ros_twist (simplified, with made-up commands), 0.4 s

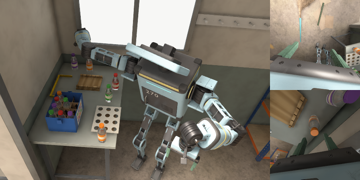R -114 -801 202, -20 4 -98, -19 -98 0, 59. L 528 308 377, 0 0 -100, 0 -100 0, 110. Base. Camera 1113 356 1255, -66 -35 -66, -52 85 7

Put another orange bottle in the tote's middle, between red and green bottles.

right_twist: {linear: {x: -0.001, y: -0.001, z: -0.038}, angular: {x: 0.00, y: 0.00, z: 0.00}}
right_gripper: {position: 0.051}
left_twist: {linear: {x: 0.000, y: 0.000, z: 0.000}, angular: {x: 0.00, y: 0.00, z: 0.00}}
left_gripper: {position: 0.110}
cmd_vel: {linear: {x: 0.000, y: 0.000}, angular: {z: 0.000}}
